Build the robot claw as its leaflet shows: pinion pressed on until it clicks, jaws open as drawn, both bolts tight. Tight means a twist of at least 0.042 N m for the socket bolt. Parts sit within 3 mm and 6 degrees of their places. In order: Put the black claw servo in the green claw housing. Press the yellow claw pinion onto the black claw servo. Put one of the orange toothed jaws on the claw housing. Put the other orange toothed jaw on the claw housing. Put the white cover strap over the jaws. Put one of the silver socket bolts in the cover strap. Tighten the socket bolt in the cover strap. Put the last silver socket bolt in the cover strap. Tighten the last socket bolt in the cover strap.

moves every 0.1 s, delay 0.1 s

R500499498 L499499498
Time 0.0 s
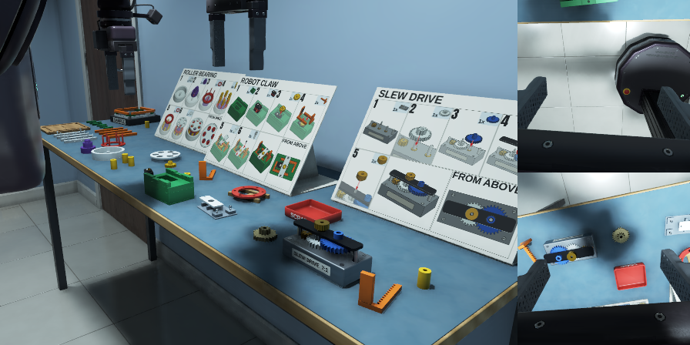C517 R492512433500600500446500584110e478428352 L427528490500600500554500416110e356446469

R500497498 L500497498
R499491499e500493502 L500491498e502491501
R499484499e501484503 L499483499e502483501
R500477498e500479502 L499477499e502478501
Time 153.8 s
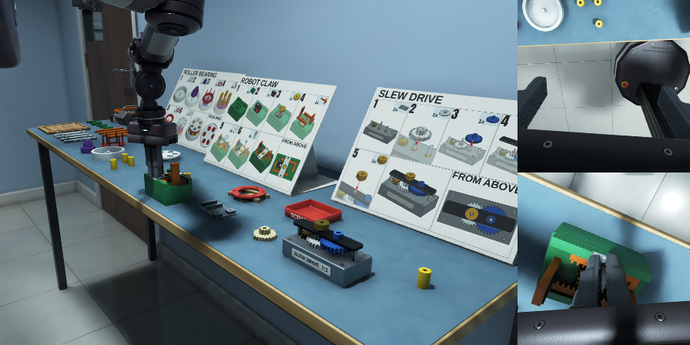C517 R438580507501600500413500549005e466487444 L387502568500600500552500415110e316421548

R499500498500521501508
hold
hold
hold
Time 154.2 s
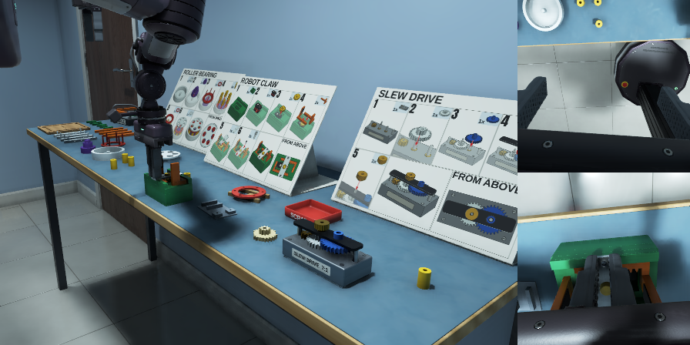C517 R438580507500600500438500579017e466489442 L387502567500600500552500415110e315420548

hold
R500499499501487500500
R500499499501465500500
R500499498500450500500e501485506
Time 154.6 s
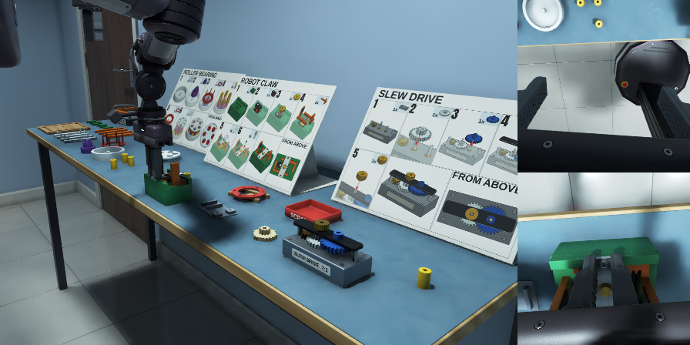C517 R438580507499600500432500573013e466489442 L387502568500600500552500415110e315420548

R499499499500446500500
R500499499500445500500
R500499499500445500500e499483507
R500499499501445500500
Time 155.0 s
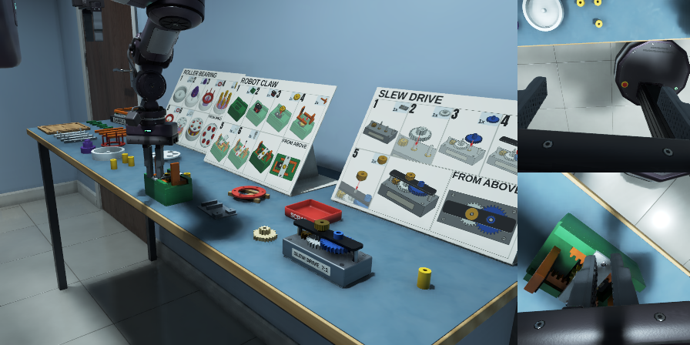C517 R438580507500600500400500503013e466483445 L387502568500600500552500415110e315420548

R499499499501445500500e497480510
R500499499500445500500
R500498499500445500500
R499499499500445500500
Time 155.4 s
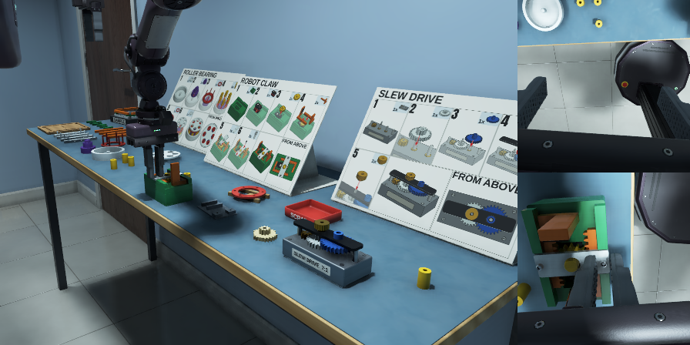C517 R438580507500600500431500428013e465474448 L388502567500600500552500415110e315421548

R499499498500445500500
R500499498500445500500e493481510
R500499499501445500500
R500499499501445500500e493489507
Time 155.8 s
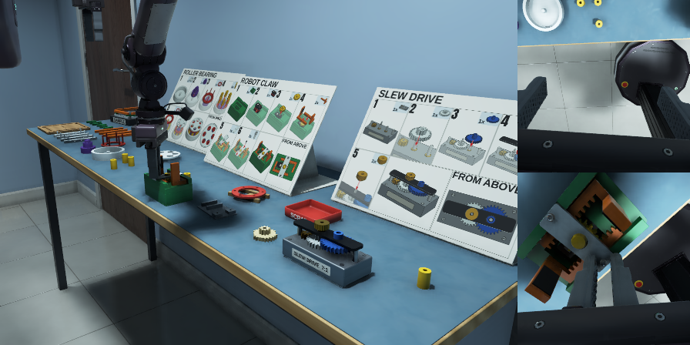C517 R438580507500600500507500400013e463467452 L388502568500600500552500415110e315420548

R500500499500445500500e499498502
R500499499500445500500e498501502
R500499499500445500500e501501500
R499499498500445500500e499502501
